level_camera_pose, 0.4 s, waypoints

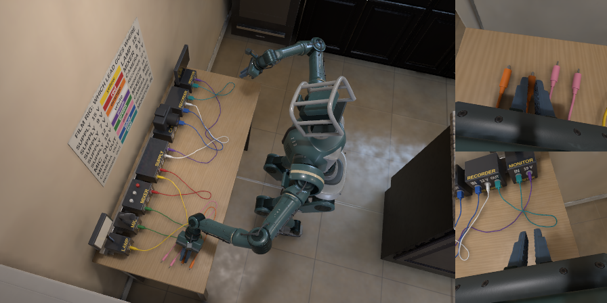R 103 1447 1197, -59 79 16, 26 0 97, 12. L -169 1633 285, -30 70 -64, -91 -1 41, 12. Base. Camera 2429, 2 89 45, 100 -2 0
R526862549441579516526500597012 L458908321470570436409499541012 B500500500

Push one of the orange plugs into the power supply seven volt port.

R526862550 L458905321470570436409499541000
